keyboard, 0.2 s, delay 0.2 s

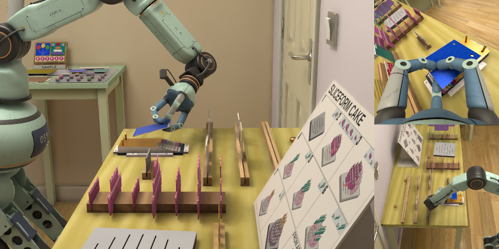R -72 387 1365, -43 49 -76, -34 69 64, 2, tips 0 -10 133, 9 3 133, -7 4 143. Base. Camera 463, -1 27 96, 100 2 0

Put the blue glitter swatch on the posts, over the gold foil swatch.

> x2
